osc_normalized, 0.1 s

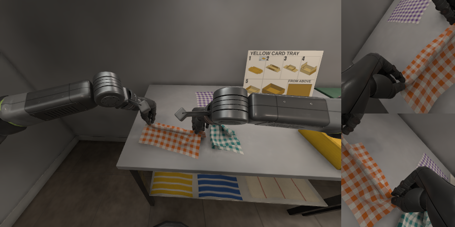R 466 -79 924, 0 -1 -100, 98 17 0, 0, tips 15 41 125, 22 51 126, 3 48 125, -12 47 122, -28 49 109. L 501 114 930, 0 0 -100, -87 50 0, 0, tips 16 -42 125, 22 -54 127, 3 -45 124, -13 -47 122, -28 -49 109. Base. Head 3 32. Camera 165 5 1273, 75 4 -66, 5 -100 -1

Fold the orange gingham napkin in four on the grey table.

[0.000, 0.001, 0.051, 0.000, 0.000, 0.000, 1.00, 0.000, 0.000, 0.000, 0.000, 0.000, 0.000, 0.000, 0.000, 0.000, 0.000, 0.000, 0.000, 0.000, 0.000, 0.000, -0.005, 0.001, 0.069, 0.000, 0.000, 0.000, 1.00, 0.000, 0.000, 0.000, 0.000, 0.000, 0.000, 0.000, 0.000, 0.000, 0.000, 0.000, 0.000, 0.000, 0.000, 0.000, 0.000, 0.000, 0.000, 0.000, 0.000]
